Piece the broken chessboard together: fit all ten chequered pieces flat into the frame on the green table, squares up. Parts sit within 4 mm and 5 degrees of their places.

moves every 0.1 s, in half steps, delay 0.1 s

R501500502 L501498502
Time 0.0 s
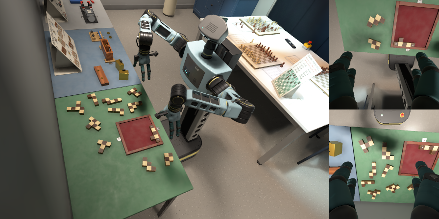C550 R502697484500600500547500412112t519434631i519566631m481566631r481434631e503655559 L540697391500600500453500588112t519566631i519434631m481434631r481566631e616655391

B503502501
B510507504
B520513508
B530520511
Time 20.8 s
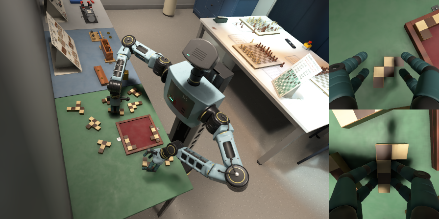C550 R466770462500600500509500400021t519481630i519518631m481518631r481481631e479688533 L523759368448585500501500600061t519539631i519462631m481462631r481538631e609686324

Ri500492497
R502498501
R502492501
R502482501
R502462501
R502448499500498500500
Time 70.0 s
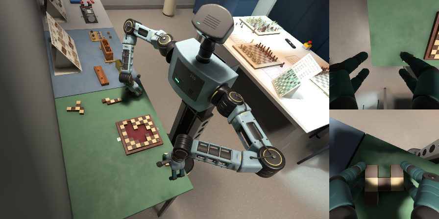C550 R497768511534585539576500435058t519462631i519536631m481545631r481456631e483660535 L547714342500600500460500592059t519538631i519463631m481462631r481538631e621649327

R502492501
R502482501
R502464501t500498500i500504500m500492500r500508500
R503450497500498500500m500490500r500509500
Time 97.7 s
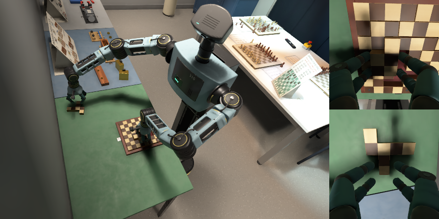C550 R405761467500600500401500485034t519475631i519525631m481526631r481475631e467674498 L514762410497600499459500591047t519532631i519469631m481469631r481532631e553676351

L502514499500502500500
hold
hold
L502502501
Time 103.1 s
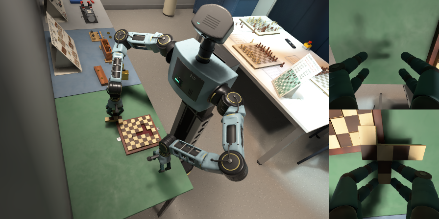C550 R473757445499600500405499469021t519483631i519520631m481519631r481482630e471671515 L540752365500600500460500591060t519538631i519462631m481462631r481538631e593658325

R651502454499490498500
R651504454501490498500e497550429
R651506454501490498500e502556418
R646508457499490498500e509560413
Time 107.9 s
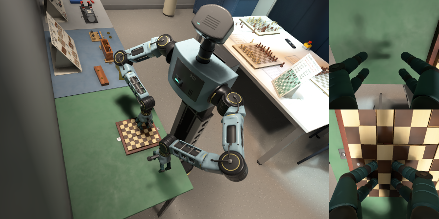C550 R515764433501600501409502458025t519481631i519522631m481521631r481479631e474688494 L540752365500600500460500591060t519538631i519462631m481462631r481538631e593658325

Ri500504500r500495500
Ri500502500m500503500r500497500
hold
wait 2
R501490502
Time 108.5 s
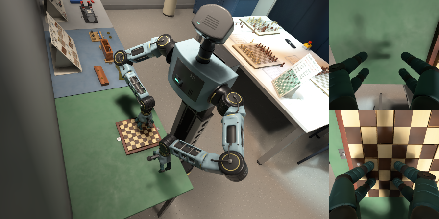C550 R515764433501600501409502458035t519475632i519525631m481525631r481475631e474688494 L540752365500600500460500591060t519538631i519462631m481462631r481538631e593658325

R501480502
R502470501
R497466503t500495499i500505500m500505500r500494500
R478464511
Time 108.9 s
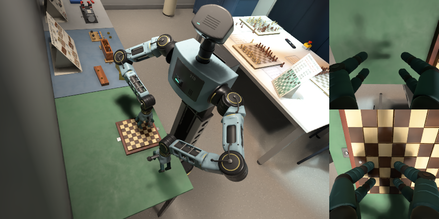C550 R515760433501600500409502458036t519474631i519526631m481526631r481474631e473687495 L540752365500600500460500591060t519538631i519462631m481462631r481538631e593658325

R455462521t500496500r500495500
R426456536t500498500
R402448546e483426578
R388440552m500501500
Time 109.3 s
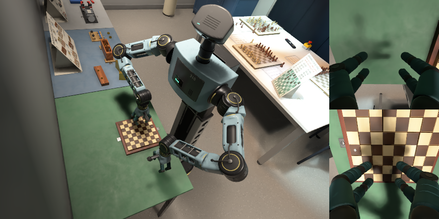C550 R502752439502600500409502458044t519469631i519530631m481530631r481470631e471679504 L540752365500600500460500591060t519538631i519462631m481462631r481538631e593658325

R388440552
R411452544
R438466531
R466480518
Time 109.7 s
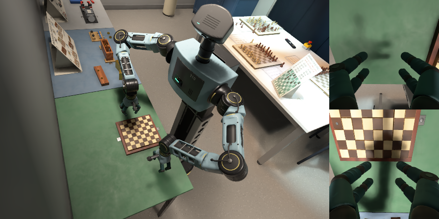C550 R488744445502600500409502458045t519469631i519530631m481530631r481470631e471668517 L540752365500600500460500591060t519538631i519462631m481462631r481538631e593658325

R486490506502500501500
hold
hold
hold
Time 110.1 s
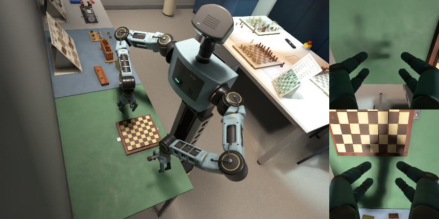C550 R486743446502600501409502458045t519469631i519530631m481530631r481470631e471667518 L540752365500600500460500591060t519538631i519462631m481462631r481538631e593658325

R501500502
hold
hold
hold
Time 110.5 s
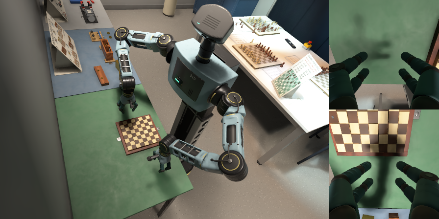C550 R486743446502600501409502458045t519469631i519530631m481530631r481470631e471667518 L540752365500600500460500591060t519538631i519462631m481462631r481538631e593658325

hold
hold
hold
hold
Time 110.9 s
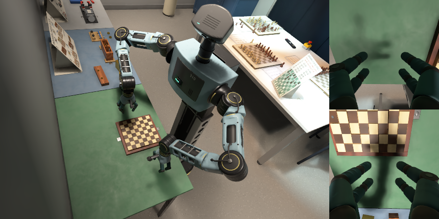C550 R486743446502600501409502458045t519469631i519530631m481530631r481470631e471667518 L540752365500600500460500591060t519538631i519462631m481462631r481538631e593658325

done
